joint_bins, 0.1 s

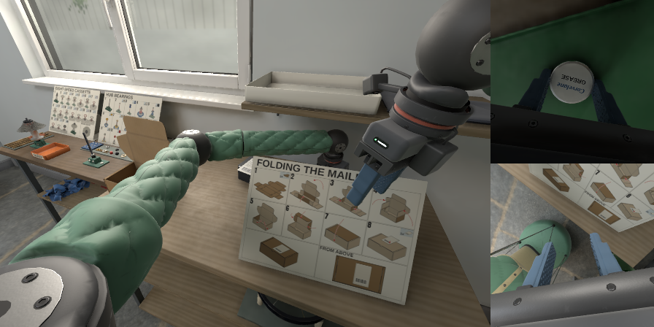R joints 100 26 -68 132 -74 95 -135, 461 53 1115, 9 18 -98, 90 -44 0, 48. L joints 80 37 -85 84 75 -77 35, 938 193 781, 20 -5 -98, -22 -98 0, 55. Torso joints 544. Base. Camera 137 54 1326, 69 50 -52, 58 -81 -1

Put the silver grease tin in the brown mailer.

128 128 128 128 128 128 128 112 130 128 129 129 129 125 128 106 128 128 128 128
